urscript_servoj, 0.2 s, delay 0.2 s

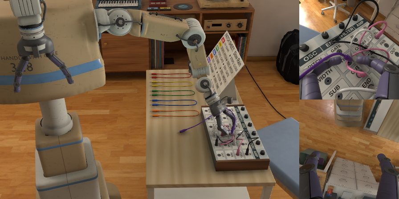R joints 142 -12 -95 79 -83 52 92, 284 11 1239, 0 0 -100, 0 100 0, 126, tips 0 -74 146, 0 74 147. L joints 20 80 -123 71 51 -18 -138, 195 713 812, 64 34 -69, 57 -82 12, 29, tips 0 23 130, 0 -23 130. Torso joints 580. Base. Camera 1145 78 1732, -79 23 -57, 28 96 -2
servoj([2.4740, -0.2068, -1.6581, 1.3853, -1.4558, 0.9118, 1.6073]) # right
rq_move(0) # right
set_thumb([0.000, -0.074, 0.146]) # right
set_index([0.000, 0.074, 0.147]) # right
servoj([0.3560, 1.3883, -2.1466, 1.2318, 0.8886, -0.3209, -2.4050]) # left
rq_move(196) # left
set_thumb([0.000, 0.023, 0.130]) # left
set_index([0.000, -0.023, 0.130]) # left
set_torso([0.580])
set_base([0.000, 0.000, 0.0000])

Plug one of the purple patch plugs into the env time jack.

servoj([0.2494, 1.3335, -2.1460, 1.0616, 1.0255, -0.2448, -2.1999]) # left
set_base([0.000, 0.000, -0.0001])
